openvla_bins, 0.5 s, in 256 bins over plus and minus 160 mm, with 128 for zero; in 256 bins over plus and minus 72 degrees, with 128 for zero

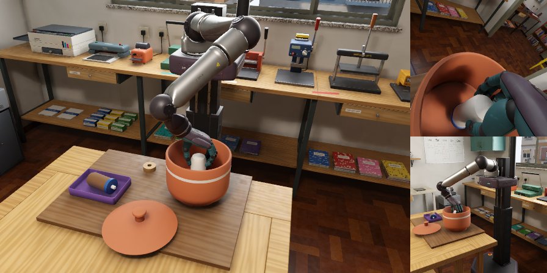R -24 79 1032, -4 87 49, 95 -12 29, 42, tips 15 19 124, 21 75 125, 4 77 125, -13 69 122, -27 71 109. Base. Camera 717, 4 -87 -49

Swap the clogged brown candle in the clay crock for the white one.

131 128 126 124 218 179 72 128 128 128 128 128 128 128 128 128 128 128 128 128 128 128 128 128 128
